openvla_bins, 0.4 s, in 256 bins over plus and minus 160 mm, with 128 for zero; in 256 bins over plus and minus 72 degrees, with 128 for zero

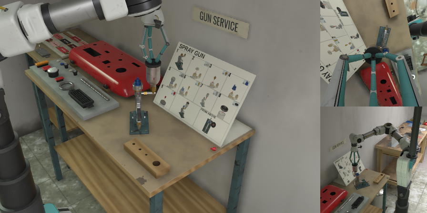R -29 -186 1294, -1 83 55, -97 -15 21, 14, tips 0 -15 199, 11 6 199, -11 6 199. Base. Camera 814, 0 -84 -54

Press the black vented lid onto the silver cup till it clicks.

128 133 131 128 128 128 0 128 128 128 129 128 128 128 128 128 128 128 128
